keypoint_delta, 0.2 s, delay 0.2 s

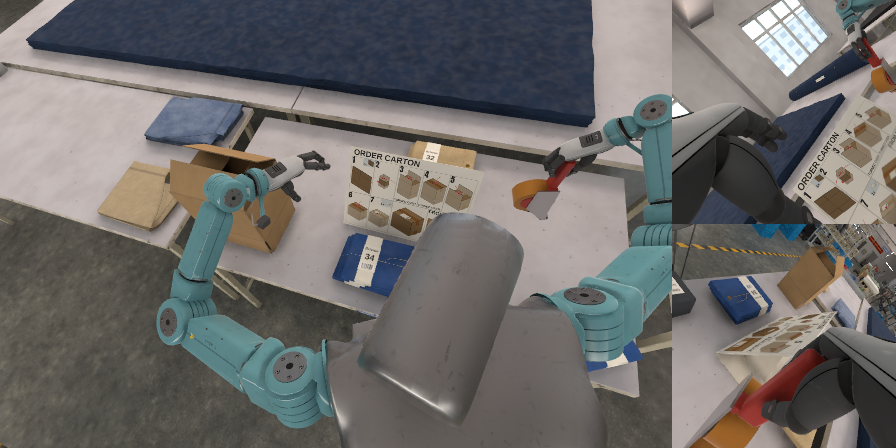R 515 755 548, 1 100 4, -99 0 13, 16, tips 16 32 124, 19 62 125, 4 63 125. L -135 654 496, 36 88 30, -67 47 -57, 93, tips 14 7 124, 24 -103 125, 4 -99 127. Base. Camera 1850, -9 87 49, 99 11 0

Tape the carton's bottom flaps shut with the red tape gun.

R509483445485500500514500496t500532486i501479491m501489495 L500500500496503497502498502t500505499i497496499m501493498 B500500500
